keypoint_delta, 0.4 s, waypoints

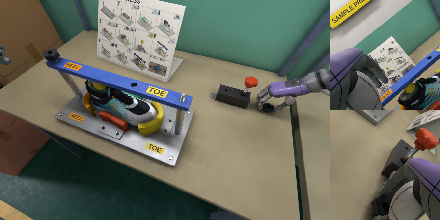R 398 468 348, 0 100 0, -93 0 37, 33, tips 16 22 124, 21 70 126, 3 70 126, -12 64 122. L -309 174 206, 19 94 28, -54 34 -77, 50, tips 15 -14 124, 21 -79 125, 4 -80 125, -12 -80 122. Base. Head 0 54. Camera 491, 0 81 58, 100 0 0

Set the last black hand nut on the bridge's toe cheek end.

R500459500487501507514501496t500520495i499488497m501492498r500501500 L500500500498501497503498504t500501500m500500500r500500500 B500500500
